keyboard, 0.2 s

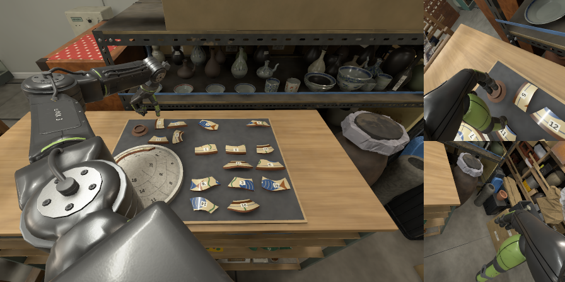R 470 229 -114, 0 100 0, 71 0 70, 96, tips 15 -12 123, 21 106 124, 4 106 125, -13 107 122, -28 104 102. L -264 477 631, 13 99 -5, 94 -13 -32, 55, tips 15 -12 124, 24 -81 125, 7 -82 125, -9 -40 66, -22 -39 60. Base. Head 46 46. Camera 592, 0 72 70, 100 0 0

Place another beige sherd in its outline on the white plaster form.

R> d1 w1 L> d7 f12 w25 i1 q12 j4
